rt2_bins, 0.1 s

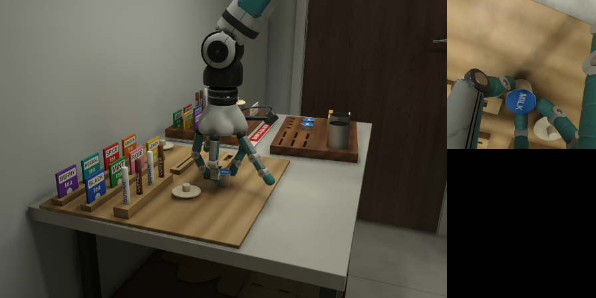R 614 51 839, 0 0 -100, 56 83 0, 35, tips 0 -26 147, 110 -35 132, 15 21 147, -15 20 147, -113 -37 129. Base. Camera 329 819 1174, 33 -89 -33, -94 -35 1

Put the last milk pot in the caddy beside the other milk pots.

0 128 128 128 128 128 128 231 128 129 128 128 128 128 127 127 128 129 127 128 128 128 128 128 128 128
